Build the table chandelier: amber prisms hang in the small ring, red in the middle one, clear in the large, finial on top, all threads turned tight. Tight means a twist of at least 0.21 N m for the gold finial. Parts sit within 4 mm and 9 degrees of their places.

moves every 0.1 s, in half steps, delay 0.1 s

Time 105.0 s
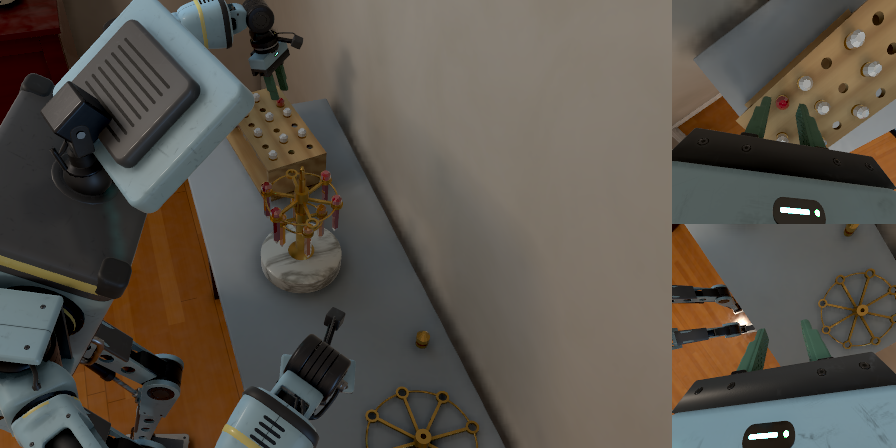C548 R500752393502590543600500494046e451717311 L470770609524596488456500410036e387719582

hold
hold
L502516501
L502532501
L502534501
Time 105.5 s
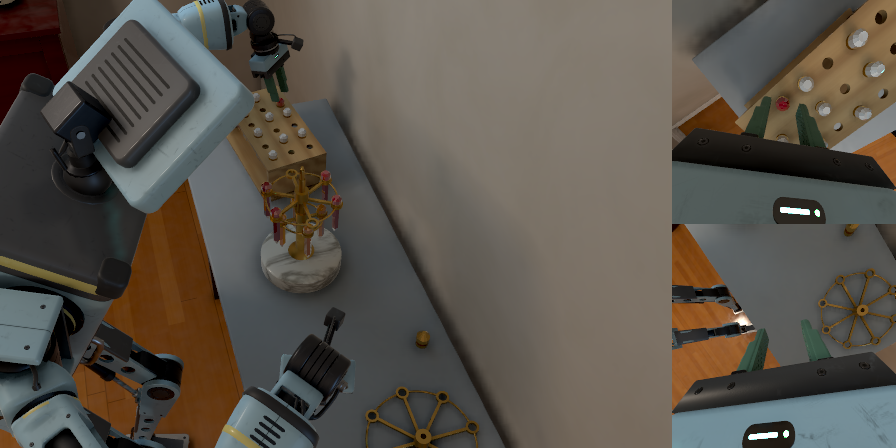C548 R500752393502590543600500494046e451717311 L471773609524597489456500410036e387719582

L502528501
L500516500
hold
hold
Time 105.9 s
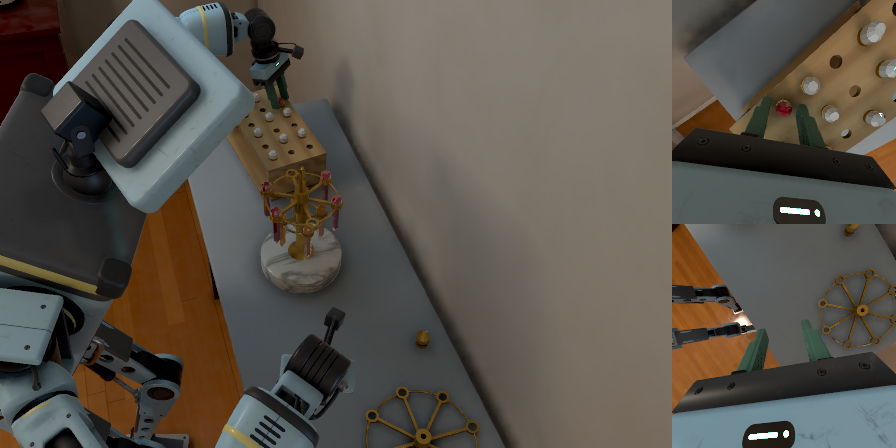C548 R500752393502590543600500494046e451717311 L471778609524596488456500410036e388719582

L500500500500500500464
hold
hold
hold
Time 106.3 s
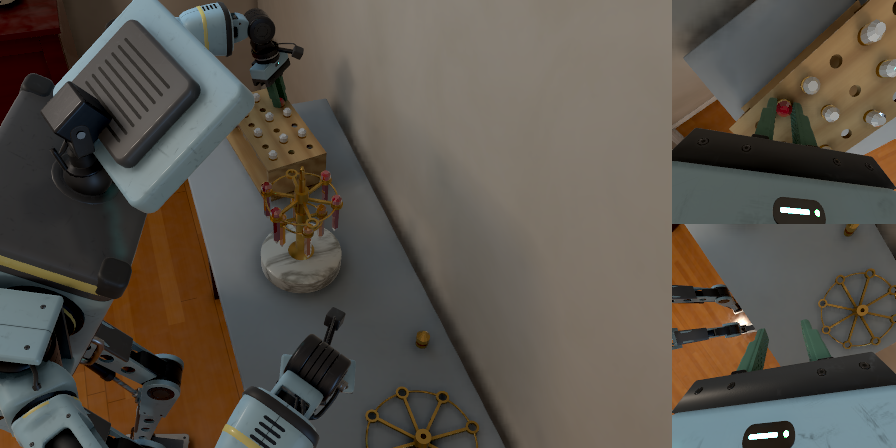C548 R500752393502590543600500494046e451717311 L471778609524596488456500410020e388719582

L500496500
L500474500
L502448501
L500422500
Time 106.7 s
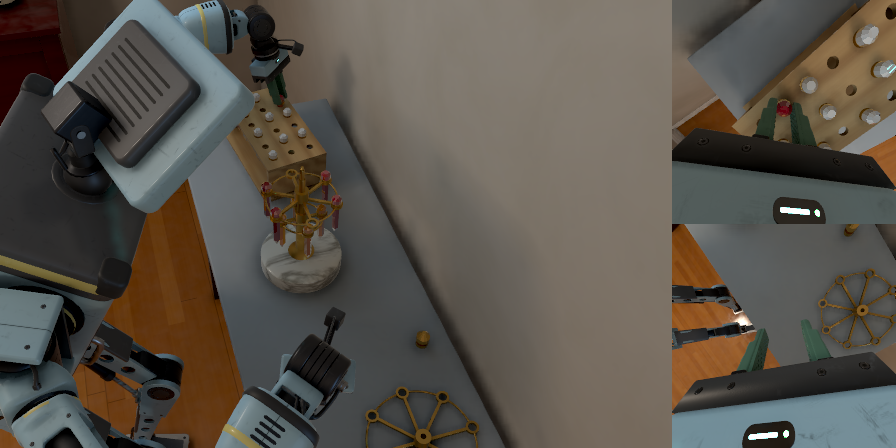C548 R500752393502590543600500494046e451717311 L471774609524596489456500410020e387719582

L501404498
L505398491
L511404476
L523422450499502502500
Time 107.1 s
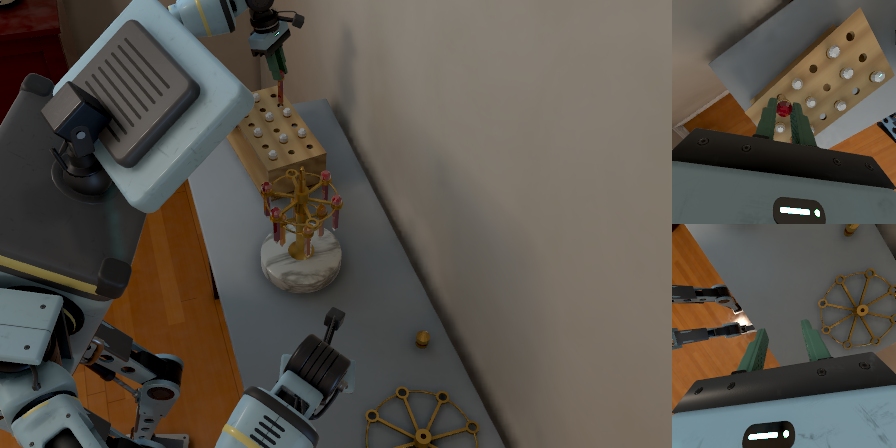C548 R500752393502590543600500494046e451717311 L471753607524596489456500410020e389718583

L535444425499506502500e522482504
L543456410500506500500e524480503
L542462406500506500500
L542462406498506499500
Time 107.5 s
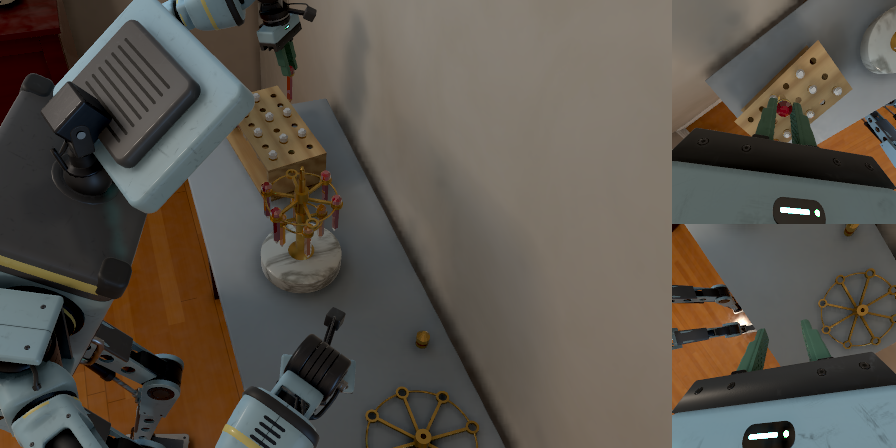C548 R500752393502590543600500494046e451717311 L479740590523597488453501412020e394715583

L542462406498506499500
L542462406498506499500
L542462408498506499500
L542460406498506499500
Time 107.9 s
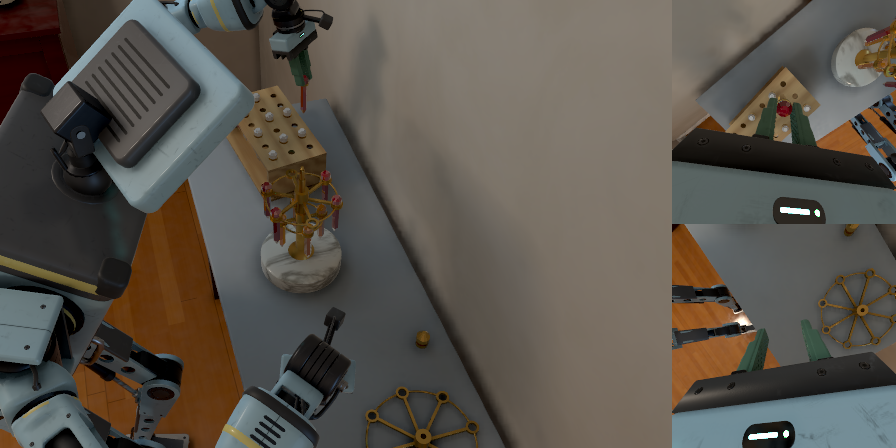C548 R500752393502590543600500494046e451717311 L488732570522597487449500414020e403711583

L542460406500506500500
L543460404500506500500
L542462406500506500500e568470482
L540462407498506499500
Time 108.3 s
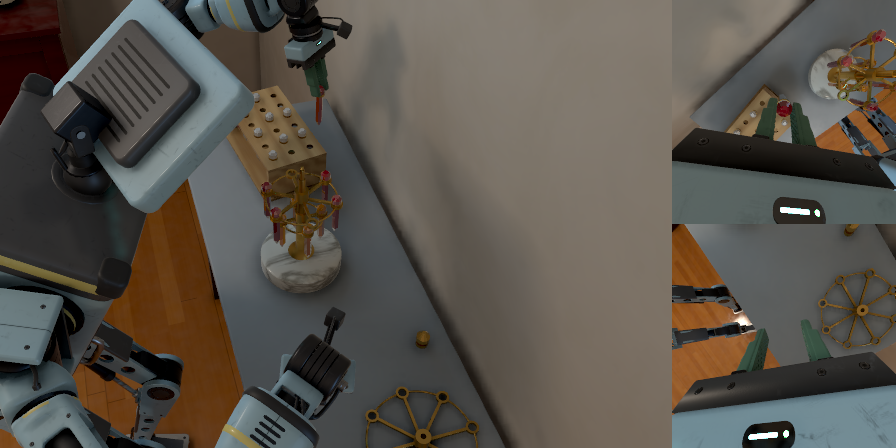C548 R500752393502590543600500494046e451717311 L497723549521597486445500417020e417703581

L536466404498506499500
L527466400500506500500
L516474396500508500500
L502484394498508499500e548476470
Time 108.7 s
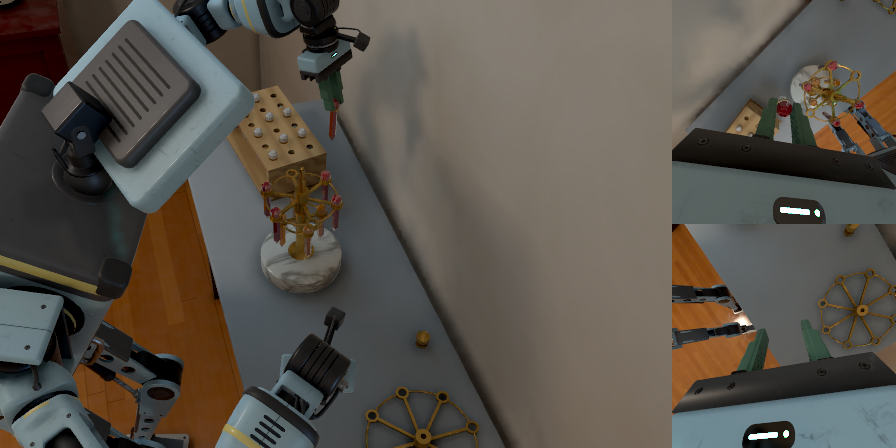C548 R500752393502590543600500494046e451717311 L504716527520597485441500419020e432695575

L490490393498506499500e544480471
L481496394500506500500e540478470
L473500394500506500500e536478471
L468506395498506499500e537476465
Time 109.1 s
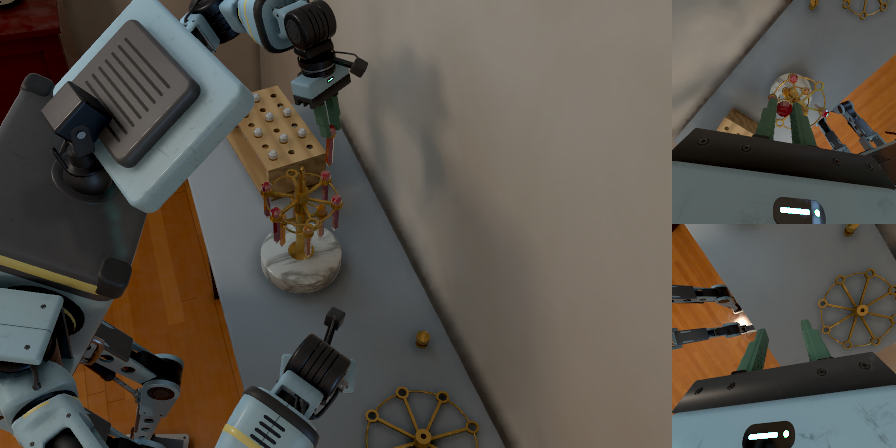C548 R500752393502590543600500494046e451717311 L501714503520597484437501422020e442689568

L471512400498506499500e538478463
L477536422e533496472
L485558445500504500500
L493554473
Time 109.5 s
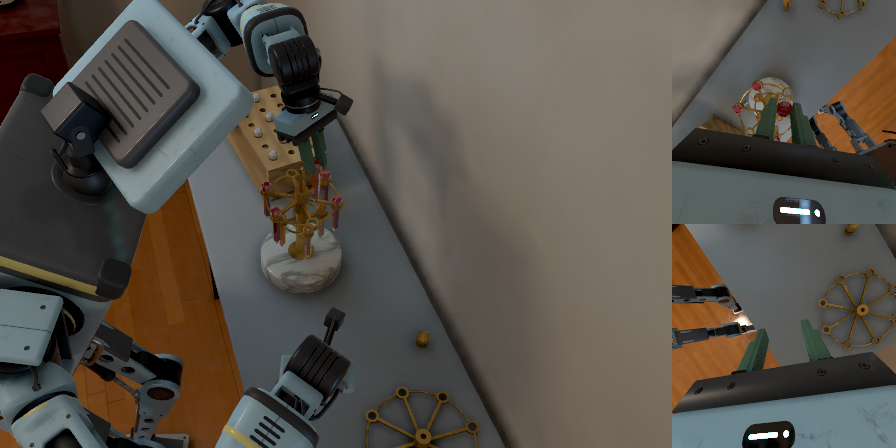C548 R500753393502590543600500494046e451717311 L495720483520597484435501424020e450686560

L498538493
L498522501
hold
hold
